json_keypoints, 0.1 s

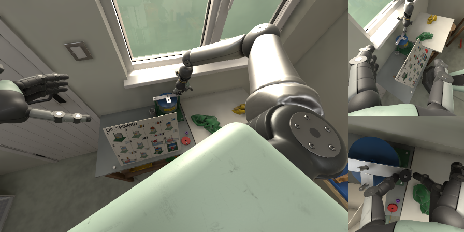R 611 -412 213, 26 -5 -96, -5 -100 4, 29, tips 0 -24 144, 23 95 135, 0 23 146, -23 93 136. L 457 86 586, 23 -78 -59, -97 -15 -18, 126, tips 0 76 145, 23 -74 147, 0 -74 147, -23 -74 147. Base. Camera 114 -39 837, 46 -30 -84, -54 -84 0
{"right": {"points": [579.7, -406.5, 328.4, 612.6, -387.8, 211.8, 610.2, -437.1, 213.7], "thumb": [0.0, -24.5, 144.1], "index": [23.0, 95.0, 135.2], "middle": [0.0, 22.6, 146.1], "ring": [-23.0, 92.9, 136.5]}, "left": {"points": [429.9, 179.7, 656.0, 385.9, 75.4, 572.8, 528.0, 97.1, 598.7], "thumb": [0.0, 75.7, 144.9], "index": [23.0, -74.1, 146.5], "middle": [0.0, -74.1, 146.5], "ring": [-23.0, -74.1, 146.5]}, "base": [0.0, 0.0, 0.000]}

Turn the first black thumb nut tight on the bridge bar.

{"right": {"points": [579.8, -406.4, 328.3, 612.6, -387.7, 211.8, 610.1, -437.0, 213.6], "thumb": [0.0, -23.6, 144.3], "index": [23.0, 96.2, 134.4], "middle": [0.0, 22.8, 146.1], "ring": [-23.0, 95.5, 134.4]}, "left": {"points": [430.2, 180.2, 655.8, 386.2, 75.8, 572.7, 528.4, 97.5, 598.6]}}
